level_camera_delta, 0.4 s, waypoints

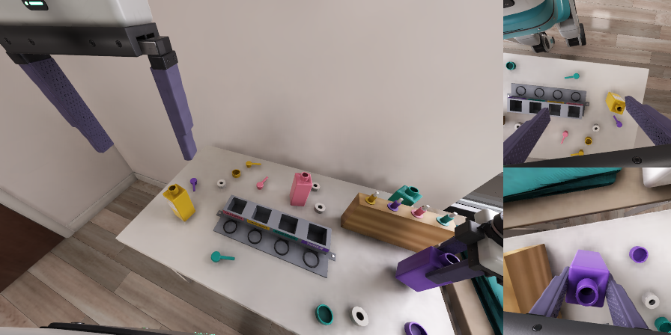R 454 465 122, 0 100 0, -64 0 -76, 55. L -160 153 200, 0 100 0, -99 0 13, 128. Base. Camera 587, 0 71 71, 100 0 0

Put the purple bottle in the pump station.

R460457518500437500496 L456551561501523500485 B500500500
